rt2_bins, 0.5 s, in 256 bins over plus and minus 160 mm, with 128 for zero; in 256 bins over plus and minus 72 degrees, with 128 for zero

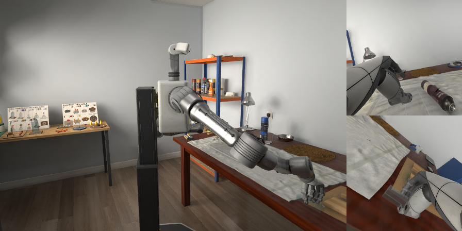R 668 -362 50, 0 0 -100, 94 34 0, 27, tips 15 28 134, 25 71 135, 7 71 135, -11 71 132. L 499 401 203, 66 -24 -71, -73 -42 -54, 31, tips 13 -18 134, 16 -84 135, 7 -47 80, -11 -43 71. Base. Camera -44 -1266 660, 7 98 -19, 100 -7 -2

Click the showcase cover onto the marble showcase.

0 131 201 157 128 128 112 225 128 128 128 128 128 128 128 128 128 128 128 128 128 128 128 128 128 128 179 128 128 128 128 128 128 128 128 128 128 128 128 128 128 128
